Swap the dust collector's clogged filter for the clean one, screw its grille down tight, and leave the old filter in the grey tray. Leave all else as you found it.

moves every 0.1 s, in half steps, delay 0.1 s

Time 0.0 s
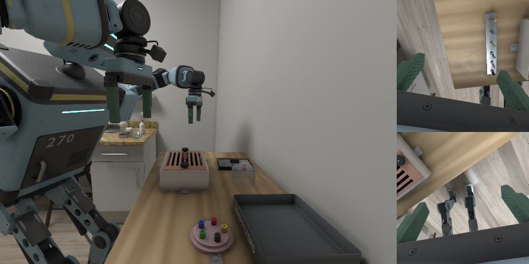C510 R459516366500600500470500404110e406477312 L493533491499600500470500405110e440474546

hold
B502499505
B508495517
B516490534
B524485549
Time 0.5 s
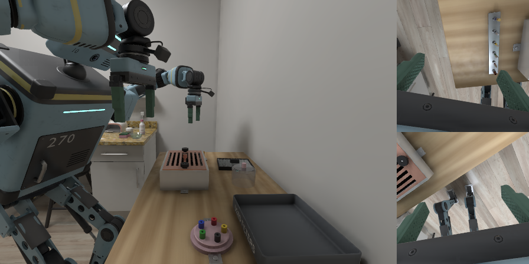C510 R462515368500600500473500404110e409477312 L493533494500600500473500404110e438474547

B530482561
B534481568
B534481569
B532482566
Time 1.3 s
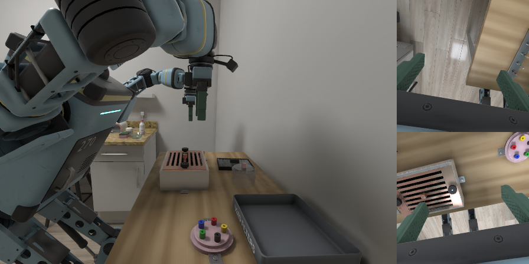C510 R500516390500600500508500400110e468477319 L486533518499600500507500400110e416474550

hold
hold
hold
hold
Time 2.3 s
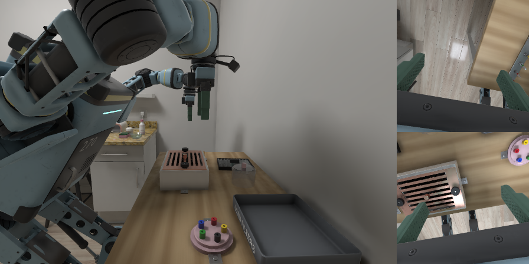C510 R501516391500600500509500400110e472477320 L485533519499600500508500400110e415474550

L495498513
L493498517499502497500e482504508
L490498520497504497500e477504508
L487500523494504498500e474510511
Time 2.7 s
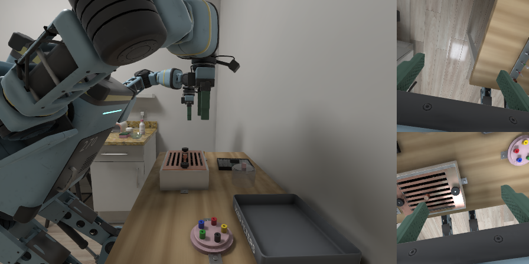C510 R501516391500600500509500400110e472477320 L484532522500600499507499400110e412475551

L486500524494504498500e473514513
L485500526495506496500e471518514
L485502526493508495500e468522515
L483506526491510494500e466524514
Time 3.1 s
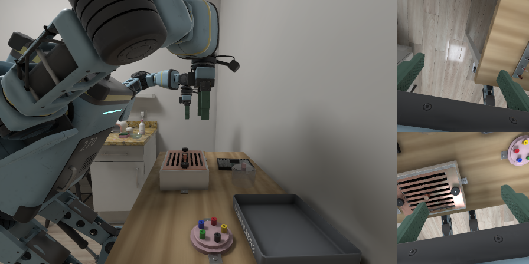C510 R501516391500600500509500400110e472477320 L481532527503600495503495400110e406478554

L481508525491512494500e465530516
L481512520490514494500e467538517
L482514517490516494500e468538515
L486518514488518493500e471542514
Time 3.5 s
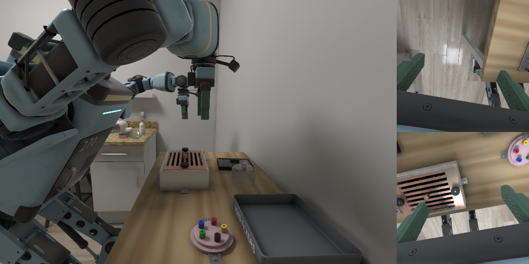C510 R501516391500600500509500400110e472477320 L478534532507599488494488401110e399484557

L488520508487520490500e475548514
L490524503485522490500e480554513
L494526493486526488500e485556511
L500526485486530488500e492560510
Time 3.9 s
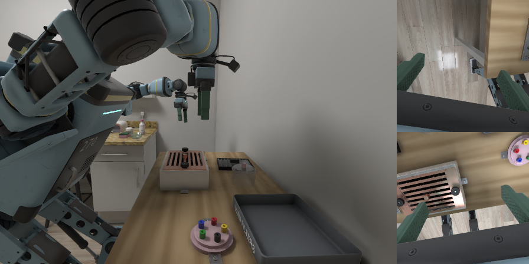C510 R501516391500600500509500400110e472477320 L475538534511597476479479405110e393495560

L503526476486532486500e503564508
L509526467484534485500e507568505
L515524458485538483500e518566503
L518522449486542481500e529560499
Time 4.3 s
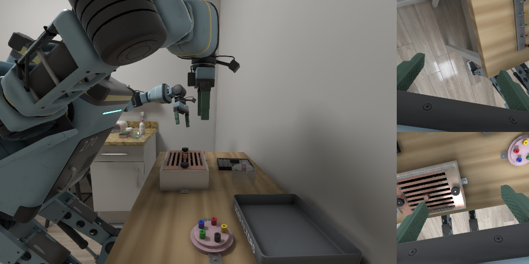C510 R501516391500600500509500400110e472477320 L475544529514592463454472415110e393509562

L523516438487546478500e536558495
L524512430487548478500e544556492
L526506426490548477500e552548489
L528500421491550475500e560540485
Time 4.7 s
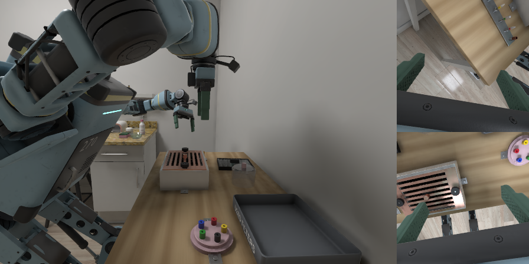C510 R501516391500600500509500400110e472477320 L480548516512585449426474438110e401521561

L528496414493554474500e568530482
L526490409496556473500e574522478
L522486408497556471500e573516475
L518480408499556471500e573506474
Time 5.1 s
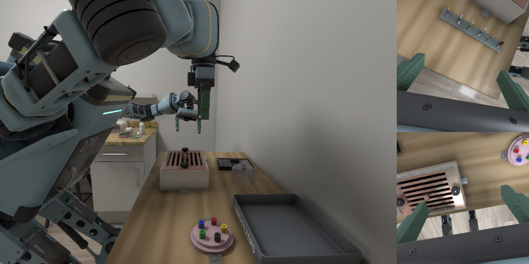C510 R501516391500600500509500400110e472477320 L486547498506581442404489474110e415529557

L513478408501556470500e577496469
L510478411505556472500e576490466
L505478413507556473500e575478464
L501478418509556471500e571470462
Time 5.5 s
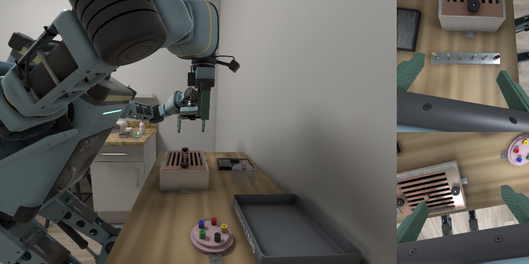C510 R501516391500600500509500400110e472477320 L489543479498581441402510517110e432528551

L497480423511556472500e564466463
L494484431512554475500e561458460
L491488438514552476500e555454460
L489490446516550476500e549450459
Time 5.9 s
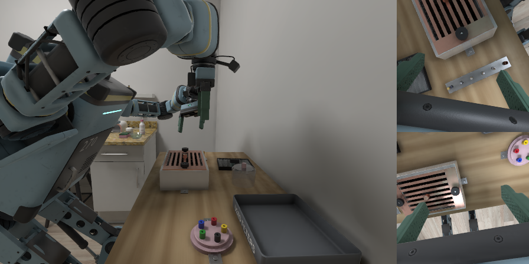C510 R501516391500600500509500400110e472477320 L488539462492586450421525556110e446521542

L489492452519550480500e544448460
L490496461521546480500e537446461
L491498468520544482500e529446464
L492498473519540484500e524448467
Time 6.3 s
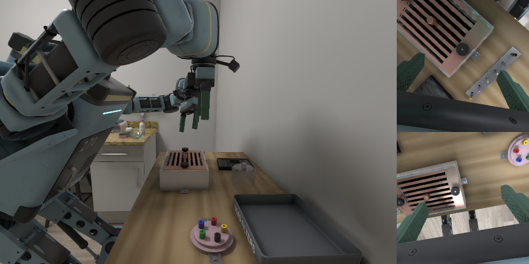C510 R501516391500600500509500400110e472477320 L486537452491594466451525584110e456510534

L493500480519536486500e522452468
L493500484519534486500e517458468
L496498490518530488500e515462469
L497498492517526490500e509458471
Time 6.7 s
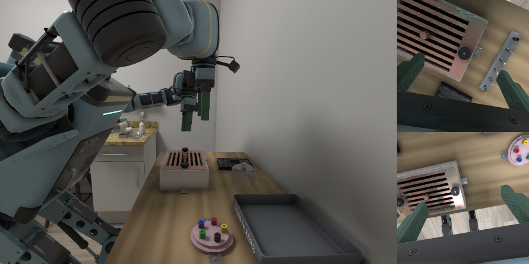C510 R501516391500600500509500400110e472477320 L485537447494598482479516597110e461500526

L498502495516522493500
L500500496513518494500e506474479
L502496496511516494500
L498500499509512495500e501476487
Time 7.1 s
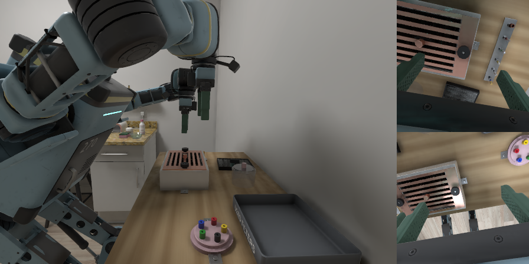C510 R501516391500600500509500400110e472477320 L484537445498600494497505600110e463493521

L498502499507508499500
L500498500504504500500
hold
hold
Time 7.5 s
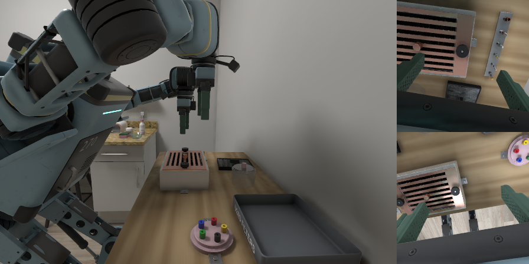C510 R501516391500600500509500400110e472477320 L484537445500600500504500600110e463489519

R497504501500516500497 L500502500500500500497
R495510502500538500490 L500504500500500500489
R491520505500566500500 L500508500
R488526508500588500493e494488500 L500510500500500500492
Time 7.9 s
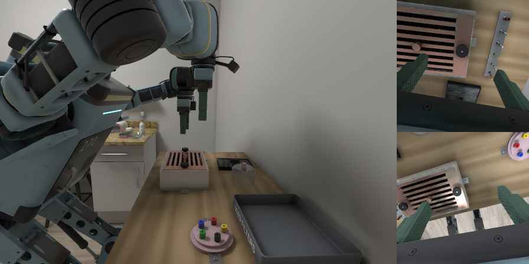C510 R500517391500600500496500400100e472477320 L484537445500600500504500600099e463489519

R485530509500602500500e492486499 L500510500
R485532509500610500492e491484501 L500510500498500499491
R485532509500610500500e493486501 L500512500
R485532509500610500493e492484503 L502510501500500500491
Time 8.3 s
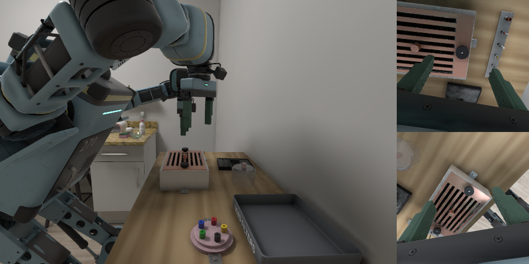C510 R498523393500600500431500428085e471474320 L484539445500600500504500600082e463491519

R485532509500610500500e492482503 L502510501
R486532507500612500492e491482505 L500512500500500500492
R486530507500610500500e493482508 L500512500
R485532509500610500493e492480510 L499512502500500500491
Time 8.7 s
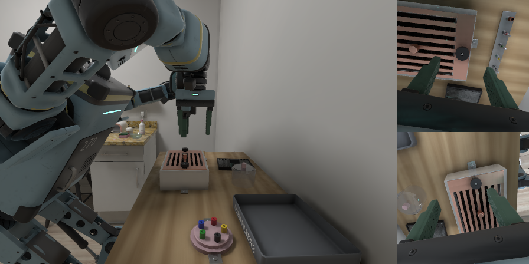C510 R494530395500600500400500500070e469470321 L484541445500600500504500600065e464492519

R485532509501610498500e491478511 L500510500
R485532509500612500492e492478514 L500512500500500500493
R485530509502610501500e491476518 L500510500
R485532509500610500493e493480517 L500508500501500498497
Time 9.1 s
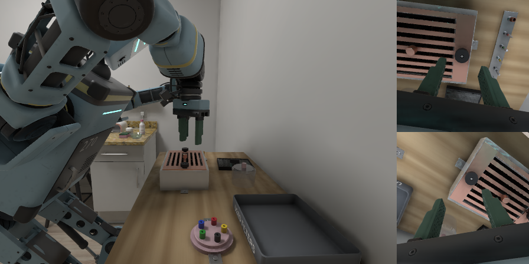C510 R491537396500600500431500573055e467466324 L484544445500600500504500600049e464493519

R486530507500604500500e510512506 L500506500
R486528507500596500500e525542491 L500504500
R490522504500574500500e526546489
R495514502500550500500e518534492
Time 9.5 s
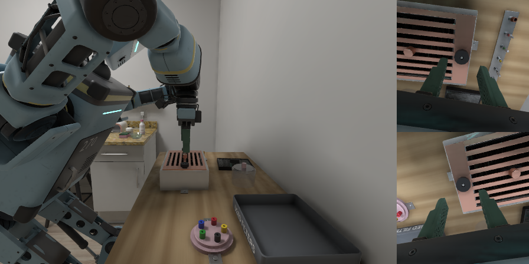C510 R488543398500600500501500600048e469468326 L484545445501600500505500600046e464494519

R497506501500526500500e509518495 L500500500
R499502502500508500497
R500500500500500500497
R500500500
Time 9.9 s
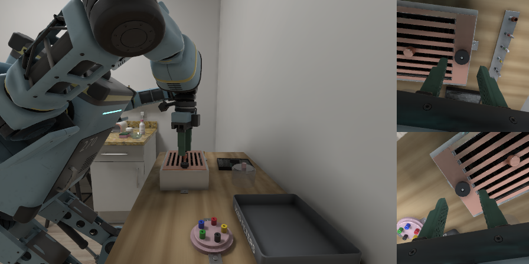C510 R487545399500600500524500597045e472472325 L484546445501600500504500600046e464494519

hold
hold
R500508500 L500508500
R500516500500502500497e510518497 L500518500500500500497
R500530500 L501530498499498502500
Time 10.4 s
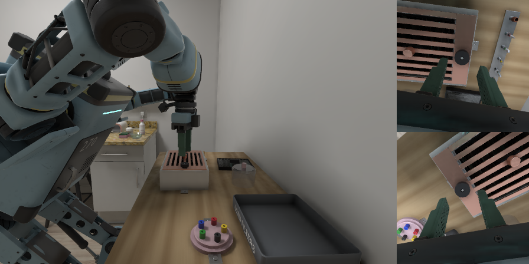C510 R487546399500600500524500597042e472473325 L484547445501600500505500600046e464494519

R500538500 L503540499
R500540500 L503542499500498500500e504518502
R500536500 L503538499e503510499
R498526499 L501526498e502508501
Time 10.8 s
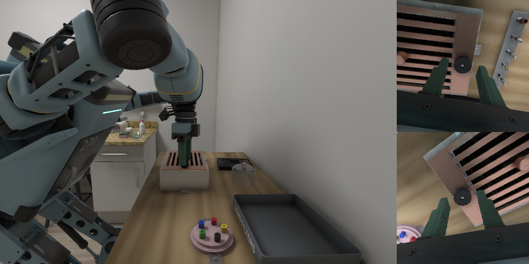C510 R488554399500600500525500597042e474477325 L485555445500600500503500600043e465498519

R498516499500502500500 L500516500
hold
R500502500
hold
